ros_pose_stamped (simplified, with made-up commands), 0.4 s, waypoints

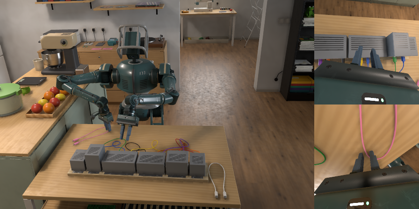R 328 -165 19, -8 7 -99, -64 -76 0, 19. L 692 31 184, 61 -15 -78, -24 -97 0, 25. Base. Camera 1986 354 1020, -89 -10 -44, -9 100 -4
right_pose: {position: {x: 0.3279, y: -0.1645, z: 0.0193}, orientation: {x: -0.938, y: 0.343, z: 0.049, w: 0.017}}
right_gripper: {position: 0.0186}
left_pose: {position: {x: 0.6916, y: 0.0311, z: 0.1839}, orientation: {x: 0.937, y: -0.112, z: 0.329, w: 0.040}}
left_gripper: {position: 0.0247}
base: {forward: 0.0000, left: 0.0000, turn_left: 0.000}

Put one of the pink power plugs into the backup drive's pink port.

right_pose: {position: {x: 0.3285, y: -0.1650, z: 0.0238}, orientation: {x: -0.938, y: 0.343, z: 0.049, w: 0.017}}
right_gripper: {position: 0.0222}
base: {forward: 0.0001, left: 0.0001, turn_left: 0.000}
